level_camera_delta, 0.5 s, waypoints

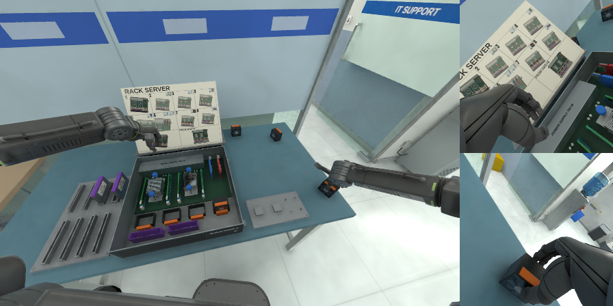R 445 585 365, 0 100 1, 84 0 54, 36, tips 12 13 105, 20 61 106, 5 63 105, -8 34 56, -18 33 50. L -289 416 435, 0 100 0, -8 0 -100, 18, tips 13 -24 104, 20 -54 105, 6 -55 105, -8 -34 56, -18 -33 50. Base. Camera 632, 0 72 69, 100 0 0

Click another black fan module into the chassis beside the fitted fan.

R500500500500500500480t505544480i497477491m499476491r500498498l501500497 L500500500500500500501t500499500i500499501r500500500l500500500 B500500500
